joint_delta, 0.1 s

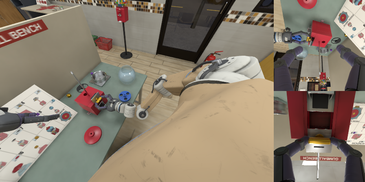R joints 39 25 -111 84 62 -26 -41, 476 -97 127, 91 37 -17, -38 93 0, 43, tips 0 -30 145, 0 30 146. L joints 106 33 -88 121 -70 -4 43, 409 106 334, 34 -37 -87, 74 68 0, 76, tips 0 47 146, 0 -45 147. Torso joints 563. Base. Head -44 53. Camera 71 -52 664, 43 -42 -80, -70 -71 0

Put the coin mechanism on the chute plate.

R473475507423491533536485t500524491i500464486 L500500500500500500500501t500500500i500500500 B500500500
